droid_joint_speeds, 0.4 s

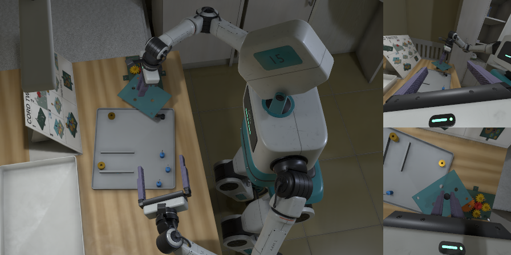R joints 62 54 -50 111 -110 101 38, 488 -283 104, 24 1 -97, 13 -99 2, 19. L joints 30 45 -14 105 -53 72 -37, 438 108 259, 2 -99 -10, -94 -6 33, 128. Torso joints 308. Base. Camera 491 847 1814, -9 -49 -87, -99 10 5

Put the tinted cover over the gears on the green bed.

[-0.07, 0.15, 0.07, 0.03, -0.06, 0.04, 0.56, 1.00, 0.00, 0.00, 0.00, 0.00, 0.00, 0.00, 0.00, 0.00, 0.000, 0.000, 0.000, 0.000]
